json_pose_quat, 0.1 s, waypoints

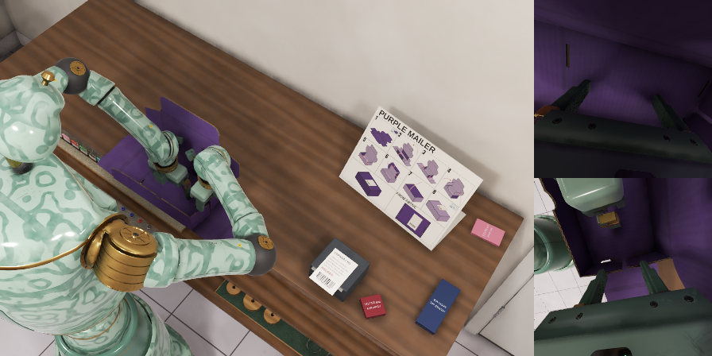R 409 -100 82, 1 16 -99, 100 1 2, 59. L 411 42 15, 6 0 -100, 2 -100 0, 108. Base. Camera -211 -731 1493, 46 32 -83, 59 -80 2
{"right": {"position": [0.409, -0.100, 0.082], "rotation": [0.050, -0.700, -0.710, -0.061], "gripper": 0.059}, "left": {"position": [0.411, 0.042, 0.015], "rotation": [0.000, -1.000, -0.012, -0.028], "gripper": 0.108}, "base": [0.000, 0.000, 0.000]}

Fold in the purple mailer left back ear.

{"right": {"position": [0.412, -0.100, 0.073], "rotation": [0.051, -0.700, -0.710, -0.058]}, "left": {"position": [0.411, 0.043, 0.005], "rotation": [-0.002, -1.000, -0.006, -0.026]}}
